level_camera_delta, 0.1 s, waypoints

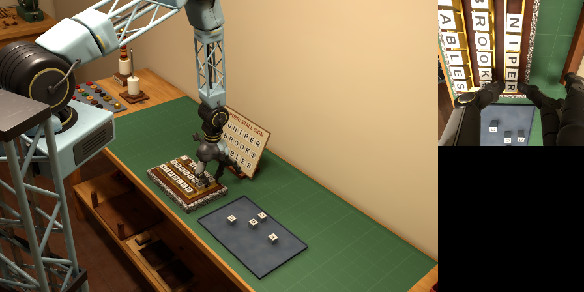R 26 1027 1313, 1 100 2, 78 -2 63, 21, tips 0 -23 176, 30 111 168, 0 22 179, -30 111 168. Camera 1094, 3 56 83, 100 -5 0

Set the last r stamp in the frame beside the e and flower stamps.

R500500500500500500504t500497500i500500500m500501500r500500500
